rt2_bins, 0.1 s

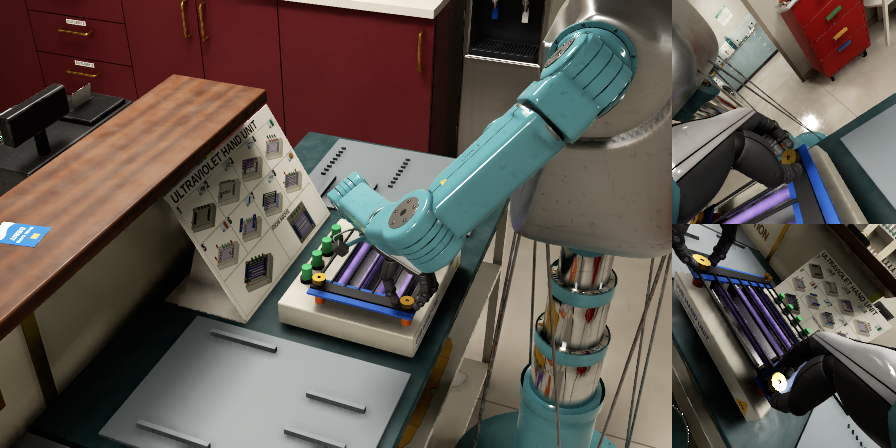R 284 -46 116, -1 0 -100, 94 35 -1, 28, tips 9 25 124, 24 68 125, 7 69 124. L 286 205 116, 1 0 -100, 99 14 0, 25, tips 18 -28 124, 24 -68 125, 5 -68 125. Base. Camera -67 1319 1070, 33 -76 -56, -92 -39 -2

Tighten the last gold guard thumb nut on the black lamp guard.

0 128 128 136 128 128 128 176 129 128 128 127 128 128 128 128 128 128 128 137 128 128 128 184 127 130 128 128 127 128 128 127 128 128 128 128
